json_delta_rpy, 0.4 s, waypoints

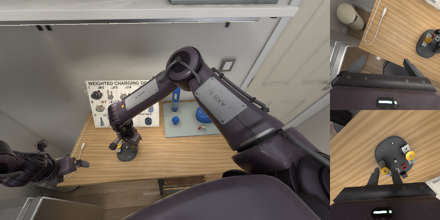R 470 13 52, 0 0 -100, 75 66 0, 33. L 413 269 135, 24 0 -97, 0 -100 0, 110. Base. Camera 129 -29 675, 61 -27 -75, -40 -92 0

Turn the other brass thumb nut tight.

{"right": {"position": {"x": -0.9, "y": 0.0, "z": 0.1}, "rotation": {"roll": 0.0, "pitch": 0.1, "yaw": 10.0}}, "left": {"position": {"x": -0.1, "y": 0.0, "z": 0.2}, "rotation": {"roll": 0.1, "pitch": 0.0, "yaw": 0.0}}, "base": {"forward": 0.1, "left": 0.3, "turn_left": 0.0}}
